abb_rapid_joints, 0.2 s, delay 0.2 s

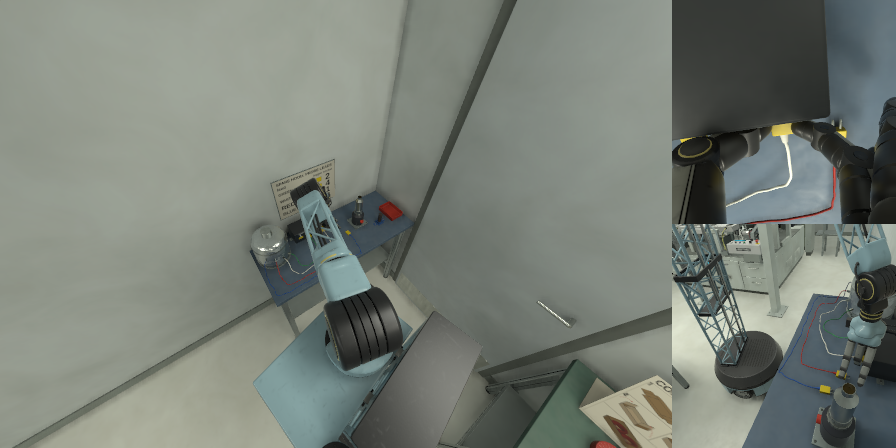R joints 27 92 -23 51 39 39 58, 730 -500 56, 6 -2 -100, -42 -91 -1, 19, tips 0 -25 175, 30 107 171, 0 18 177, -30 107 171. Torso joints 921. Camera -6 147 1220, 45 -48 -75, -72 -69 0
MoveAbsJ [26.8,92.3,-23.1,51.4,39.2,39.2,58.4], vmax, fine, tool0;
g_MoveTo 19.2;
Set_thumb [0.0,-24.8,175.2];
Set_index [30.3,107.1,170.9];
Set_middle [0.0,17.7,176.8];
Set_ring [-30.3,107.1,170.9];
Set_torso [921.3];

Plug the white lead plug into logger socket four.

MoveAbsJ [26.7,92.3,-23.2,51.5,39.2,39.1,58.6], vmax, fine, tool0;
g_MoveTo 18.8;
Set_thumb [0.0,-26.0,175.2];
Set_index [30.3,108.5,170.2];
Set_middle [0.0,18.8,176.9];
Set_ring [-30.3,108.5,170.2];
